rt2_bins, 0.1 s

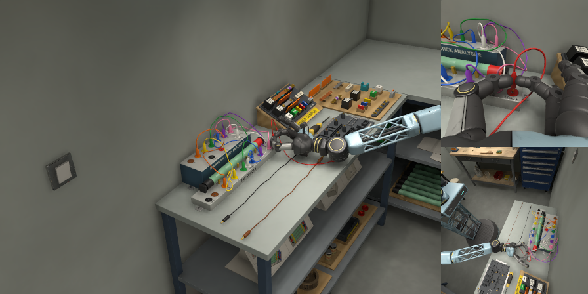R 893 -234 66, 100 4 -1, 4 -100 8, 3, tips 0 -15 158, 30 95 176, 0 12 160, -30 95 176. Base. Camera 131 1331 1099, 47 -71 -52, -86 -51 -7

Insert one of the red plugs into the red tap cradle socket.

0 128 128 128 128 128 128 255 128 128 128 128 128 128 128 128 128 128 128 128 128 128 128
